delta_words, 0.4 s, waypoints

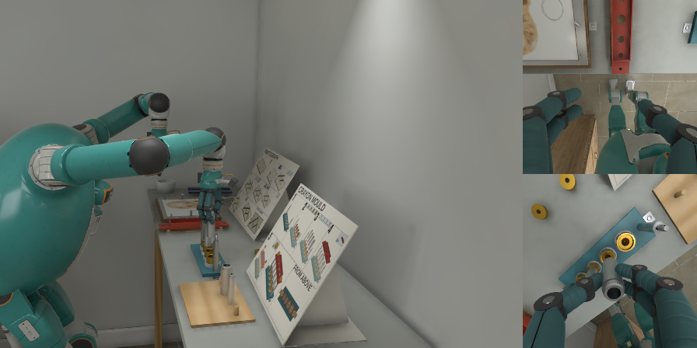R -131 430 1490, 0 100 0, -40 0 -91, 13, tips 0 -15 144, 12 14 145, -12 16 146. L -351 354 1825, 0 100 -1, 21 -1 -98, 70, tips 0 44 146, 12 -43 147, -12 -43 147. Camera 1392, 1 19 98, 100 -4 0

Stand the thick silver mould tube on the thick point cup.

R left 2 down 33 away 7 tipaway 0 close 13t500525487i500481491m500479490 L right 0t500500500i500500500m500500500
